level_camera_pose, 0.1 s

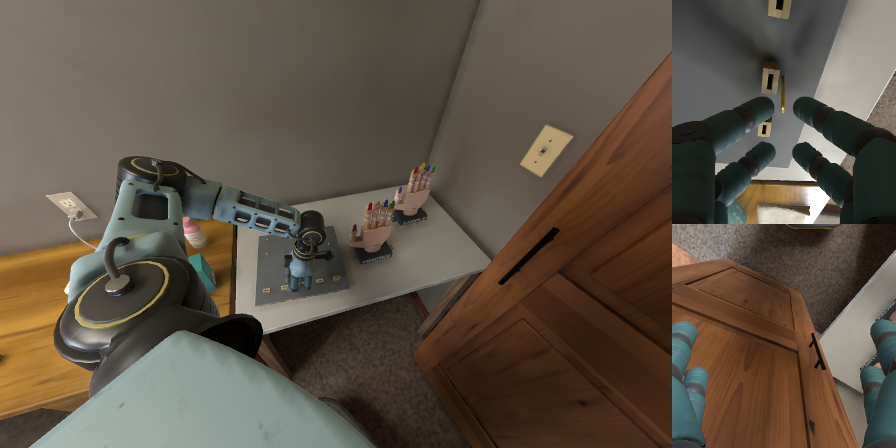R 364 47 67, 0 100 0, -78 0 63, 112, tips 19 -66 131, 19 66 131, -19 66 131, -19 -66 131. L -122 598 340, -29 95 -11, 34 -1 -94, 12, tips 19 14 131, 19 -14 131, -19 -14 131, -19 14 131. Base. Head 39 46. Camera 651, 0 71 70, 100 0 0
R591512267500600500422500563112t500500500i500500500m500500500r500500500 L470650335471595489534499406012t500500500i500500500m500500500r500500500 B500500500 E500500

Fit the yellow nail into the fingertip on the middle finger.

L469650335471595489534499406004t500496500i500505500m500505500r500495500 E499500
